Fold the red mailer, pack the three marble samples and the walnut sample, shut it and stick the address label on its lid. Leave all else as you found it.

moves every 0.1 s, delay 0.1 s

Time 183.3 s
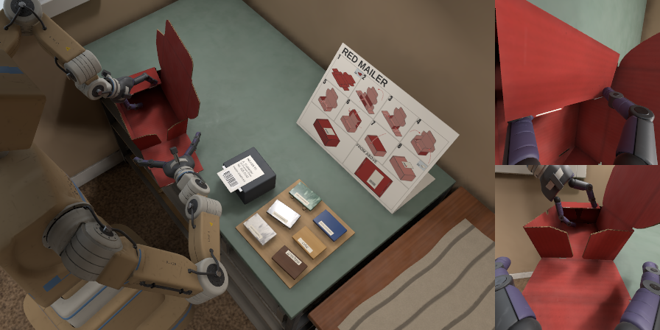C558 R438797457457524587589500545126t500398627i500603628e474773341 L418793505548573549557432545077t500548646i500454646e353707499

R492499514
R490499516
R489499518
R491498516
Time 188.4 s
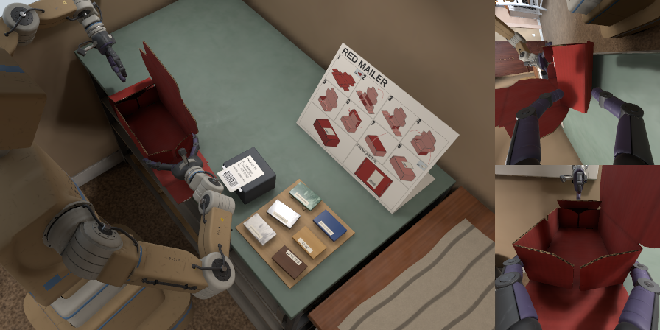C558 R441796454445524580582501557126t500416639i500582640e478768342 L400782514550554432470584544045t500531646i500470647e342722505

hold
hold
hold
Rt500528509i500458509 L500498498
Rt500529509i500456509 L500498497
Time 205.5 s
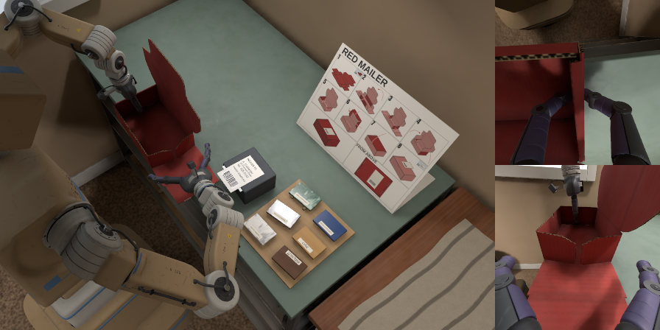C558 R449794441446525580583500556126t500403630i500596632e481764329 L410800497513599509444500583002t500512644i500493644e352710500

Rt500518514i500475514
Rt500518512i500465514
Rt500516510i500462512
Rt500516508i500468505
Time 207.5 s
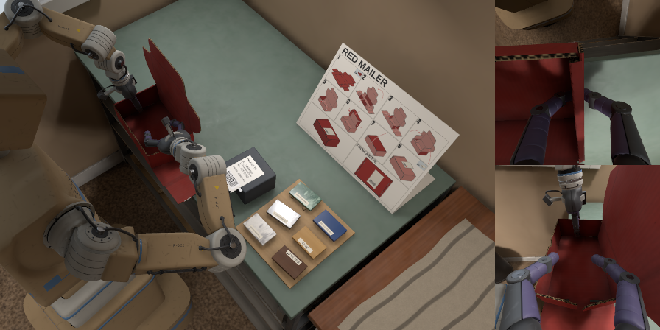C558 R434777460450544574583501556052t500463646i500531646e485756353 L410800497513599509444500583002t500512644i500493644e352710500

R464506546499500499500
R465506547499500499500
R465505548499501499500e468492549
R467504545e467489544
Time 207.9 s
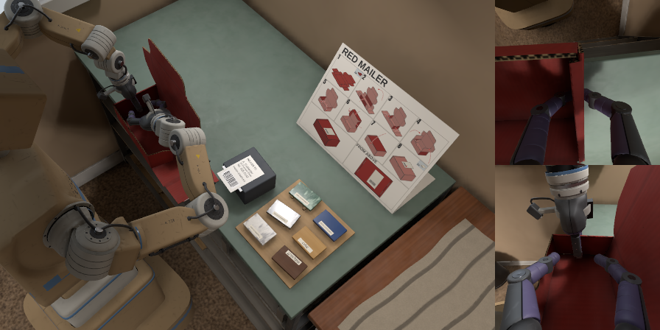C558 R417781484450547573583501556056t500463646i500535647e471756381 L410800497513599509444500583002t500512644i500493644e352710500

R475503535500501499500
R484502523
R493501510
hold
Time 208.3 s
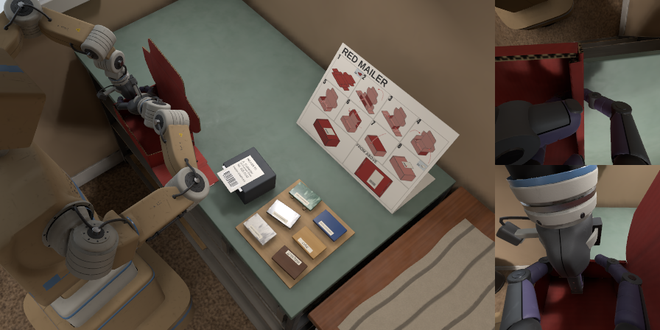C558 R409782495450548573583501556056t500463646i500536647e462753391 L410800497513599509444500583002t500512644i500493644e352710500

hold
hold
hold
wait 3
R501502498
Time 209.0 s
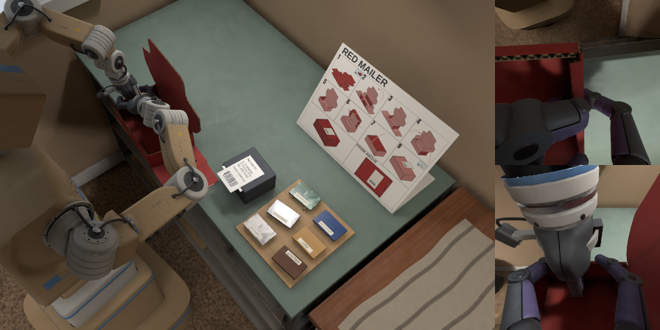C558 R409782495451547573583500556056t500463646i500536647e462753391 L410800497513599508444500583002t500512644i500493644e352710500

R501505497
R500507498 L500500499
R500508498 L500502499
R500512498 L499505499
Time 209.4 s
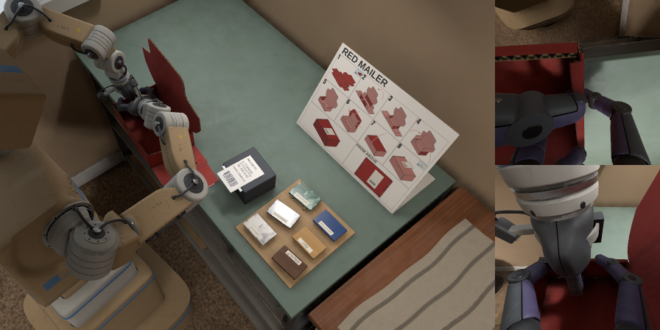C558 R410784495451546574583500555056t500463646i500536646e461754391 L410800497513599509444500583002t500512644i500493644e352710500

R500515498 L500506499
R500515498 L500506499
Rt500500501
hold
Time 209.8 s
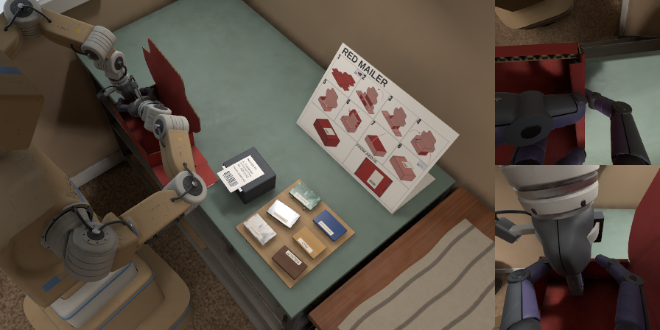C558 R410784495450545575583500555056t500464646i500536646e461755390 L410801498513599509444500583002t500512643i500493644e353711500

R500515498
Ri500500501 Lt500475486i500536474
hold
Lt500477487i500534477
R500516498497500498500 L500507499t500480490i500530482
R500517498 Lt500482492i500526485
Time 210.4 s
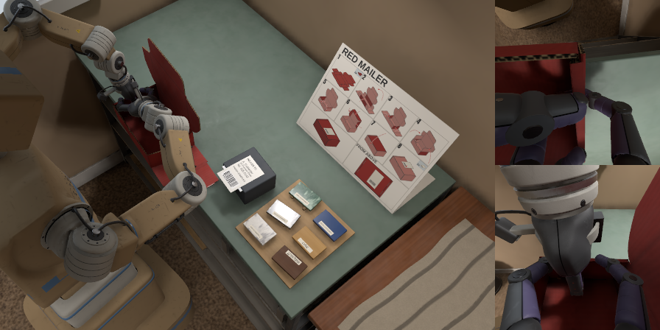C558 R410784495450544575583500556056t500464646i500536646e461755390 L410801498513599509444500583002t500512643i500493644e353711500

R500518498 L499507499t500484493i500524487
Lt500485494i500522488
Ri500500502 Lt500486494i500521489
Lt500487495i500520490
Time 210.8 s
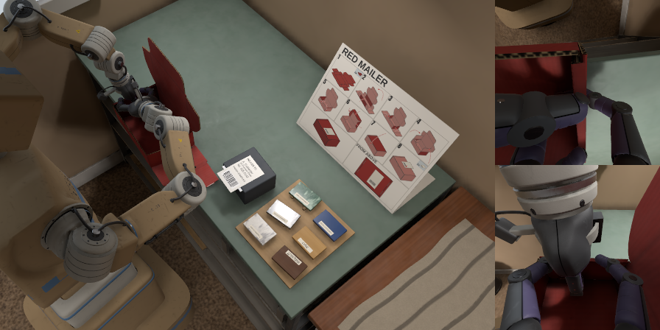C558 R409784495450544575583500556056t500463646i500536646e461756390 L410801497513599509444500583003t500513643i500493644e353711500

Ri500501502 Li500519490
Lt500487495i500519491
Lt500488495i500518491
L499506499
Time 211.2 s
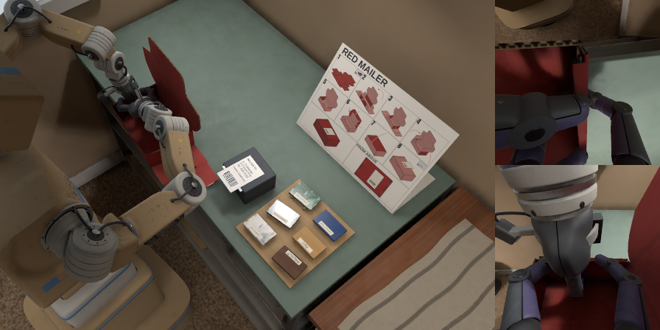C558 R410784495450543575583500555056t500463646i500535647e461756390 L410801497513599509444500583003t500513644i500494643e353711500

Li500517492
Lt500489496i500515493
Ri500502501 L499505499t500490497i500513495
L499504499t500492497i500511496
Rt500501500 Li500509497
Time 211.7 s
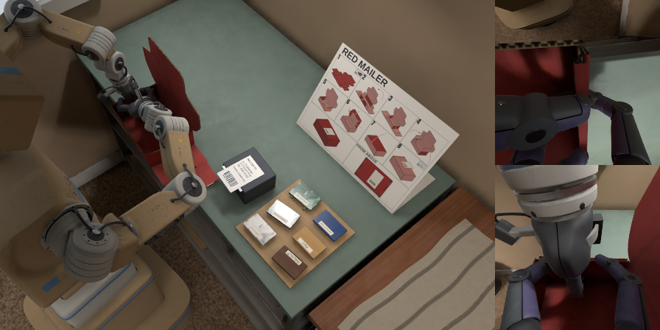C558 R410784495450543575583500555056t500463646i500535647e461756390 L410801497513599509444500583003t500514644i500494643e353711500

Lt500492497i500508497
Lt500493498i500508498
Ri500502501 Li500507498
hold
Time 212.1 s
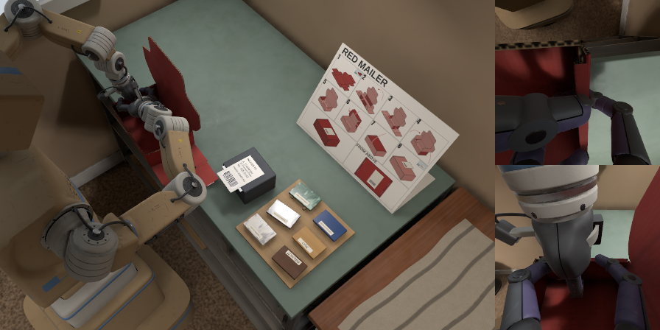C558 R409784495450543575583500555056t500463646i500536647e461756390 L410801497513599509444500583004t500514644i500493644e353711500

Ri500503501
R501516497 Lt500494498
R501512497
R501506497
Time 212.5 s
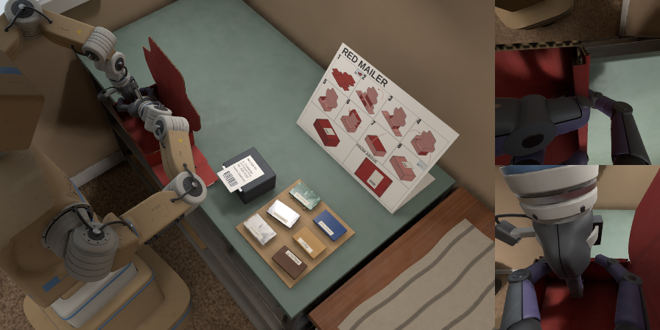C558 R410784495450544575583500555056t500463646i500536646e461756390 L410802497513599509444500583004t500514644i500493644e353711500

R500501498
R500497499
R500493498
R499490498
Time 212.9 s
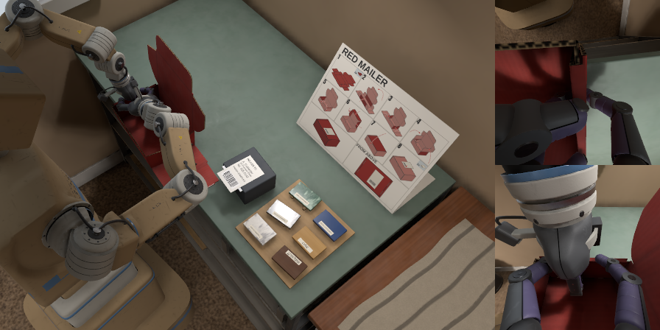C558 R410784495451547574583500555057t500464646i500537647e461755391 L410802497513599508445500583005t500514644i500493644e353711500

R499493499i500499500
Ri500498499
hold
Rt500499500
hold
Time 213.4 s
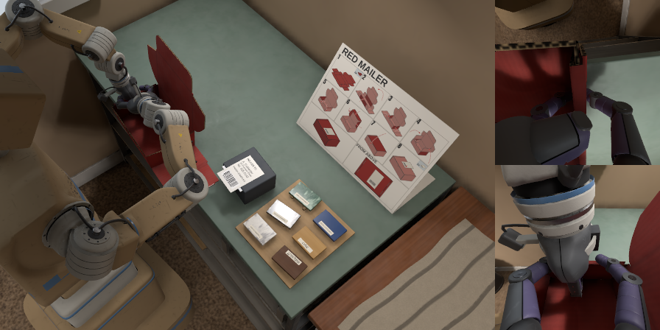C558 R410782495451547573583500556056t500463646i500536647e462753391 L410802497513599509445500583005t500514644i500493644e353711500

hold
hold
R499499498
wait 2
R500499499
hold
L499500499t500497499i500504499
L499498499t500501500i500501500
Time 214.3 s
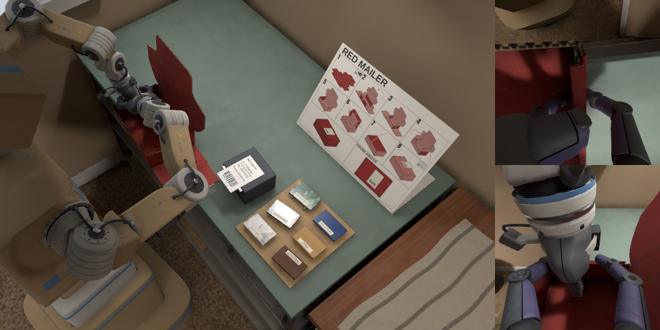C558 R410782495451547573583500556056t500463646i500536647e462753391 L410802497513599509445500583005t500514644i500493644e353711500

L499496499t500502500i500498500
L499496499t500504500i500496500
L500496499t500507500i500489500
L500496499t500508501i500487501
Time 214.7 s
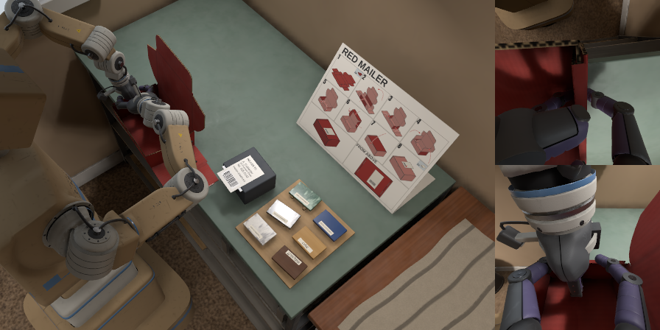C558 R410782495451547573583500556056t500463646i500536647e462753391 L410801497513599508445500583010t500517645i500491645e352711500

Lt500503501i500490502
hold
hold
hold
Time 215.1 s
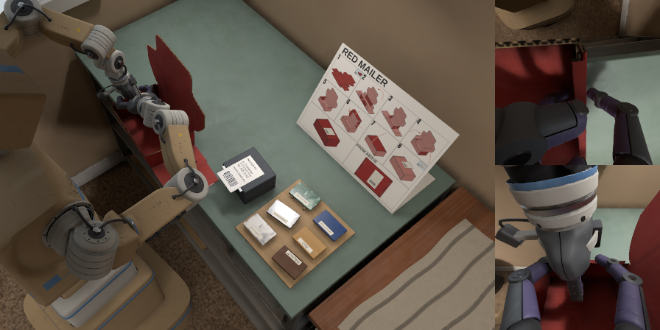C558 R410782495451547573583500556056t500463646i500536647e462753391 L410800497513599509445500583027t500522646i500479646e352710500

hold
Lt500501500
hold
L500498498
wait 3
R506499486505500503500t500505500i500495500 Lt500508500i500491500
R514497472509500506500e521523465
R523492461507500505500t500502500i500499500e529517458
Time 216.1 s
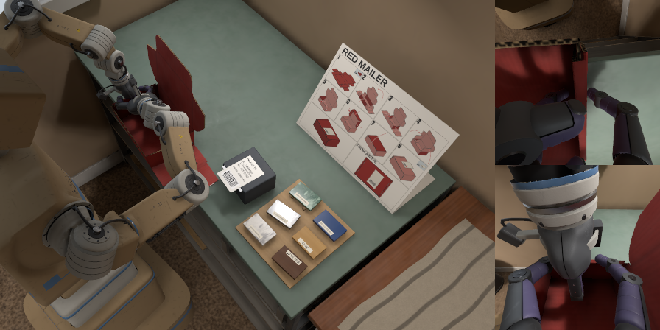C558 R411782491450543575583500555053t500465646i500534647e466759384 L410800497513599508445500583035t500527646i500475647e352710500

R528487455t500509498i500488497e531506458 L500495498
R528482455t500501500i500499500e530498460 L499479499
R526481458502498498500t500509498i500487497e527492463 L498462499
R526489452509492484500t500497500i500503501 L498457499499498500500e497469493
